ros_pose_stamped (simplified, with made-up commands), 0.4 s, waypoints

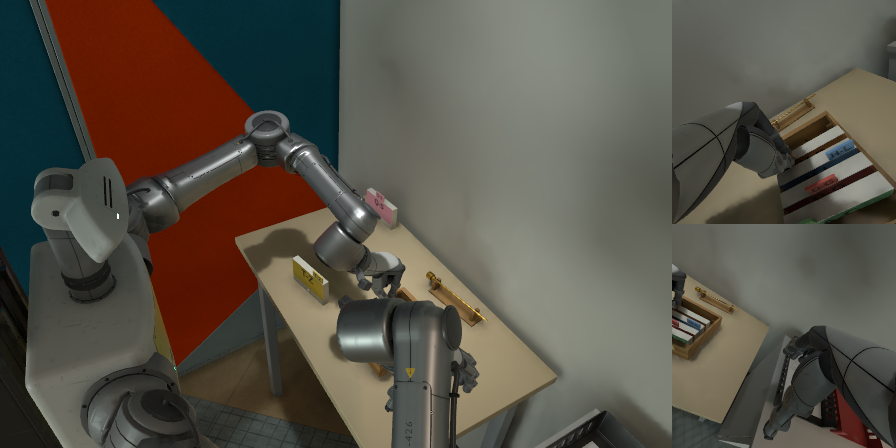R 492 -289 289, 0 0 -100, 100 0 0, 104, tips 9 -10 133, 25 112 135, 7 113 135, -11 113 131. L 615 39 114, 10 -5 -99, -98 -18 -8, 0, tips 17 -43 134, 18 -55 136, 7 -48 68, -11 -46 60. Base. Camera 176 -664 995, 31 71 -63, 92 -39 1
right_pose: {position: {x: 0.4915, y: -0.2890, z: 0.2890}, orientation: {x: -0.707, y: -0.707, z: 0.000, w: 0.002}}
right_gripper: {position: 0.1037}
right_thumb: {thumb_x: 0.0088, thumb_y: -0.0099, thumb_z: 0.1331}
right_index: {index_x: 0.0249, index_y: 0.1122, index_z: 0.1349}
right_middle: {middle_x: 0.0065, middle_y: 0.1127, middle_z: 0.1354}
right_ring: {ring_x: -0.0114, ring_y: 0.1131, ring_z: 0.1314}
left_pose: {position: {x: 0.6151, y: 0.0386, z: 0.1143}, orientation: {x: -0.766, y: 0.640, z: -0.054, w: 0.009}}
left_gripper: {position: 0.0000}
left_thumb: {thumb_x: 0.0172, thumb_y: -0.0427, thumb_z: 0.1342}
left_index: {index_x: 0.0180, index_y: -0.0551, index_z: 0.1356}
left_middle: {middle_x: 0.0069, middle_y: -0.0482, middle_z: 0.0679}
left_ring: {ring_x: -0.0112, ring_y: -0.0464, ring_z: 0.0600}
base: {forward: 0.0000, left: 0.0000, turn_left: 0.000}

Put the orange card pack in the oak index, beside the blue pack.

right_pose: {position: {x: 0.4914, y: -0.2892, z: 0.2890}, orientation: {x: -0.707, y: -0.707, z: 0.000, w: 0.001}}
left_pose: {position: {x: 0.6151, y: 0.0390, z: 0.1116}, orientation: {x: -0.766, y: 0.640, z: -0.055, w: 0.009}}
left_thumb: {thumb_x: 0.0172, thumb_y: -0.0417, thumb_z: 0.1342}
left_index: {index_x: 0.0172, index_y: -0.0575, index_z: 0.1360}
left_middle: {middle_x: 0.0069, middle_y: -0.0475, middle_z: 0.0683}
left_ring: {ring_x: -0.0112, ring_y: -0.0454, ring_z: 0.0611}
base: {forward: -0.0002, left: 0.0002, turn_left: 0.000}
